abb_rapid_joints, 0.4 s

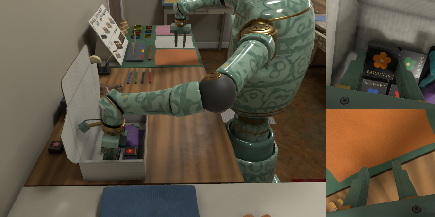R joints 94 76 -91 119 116 -102 -15, 418 -368 113, 0 -1 -100, -100 1 0, 35. L joints 91 72 -99 84 105 -74 47, 514 509 46, 17 4 -99, 21 -98 0, 44. Torso joints 267. Base. Camera 224 1051 648, 17 -81 -57, -98 -20 0
T_ROB_R: MoveAbsJ [93.9,76.5,-91.0,118.8,116.1,-101.8,-15.0], vmax, fine, tool0;
T_ROB_R: g_MoveTo 34.9;
T_ROB_L: MoveAbsJ [91.4,72.4,-99.2,84.2,105.0,-74.4,47.0], vmax, fine, tool0;
T_ROB_L: g_MoveTo 44.1;
Set_torso [267.2];
Set_base [0.0,0.0,0.0];

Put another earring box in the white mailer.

T_ROB_L: MoveAbsJ [91.8,72.5,-99.0,84.3,105.3,-75.1,47.2], vmax, fine, tool0;
T_ROB_L: g_MoveTo 51.1;
Set_base [0.1,-0.1,0.0];
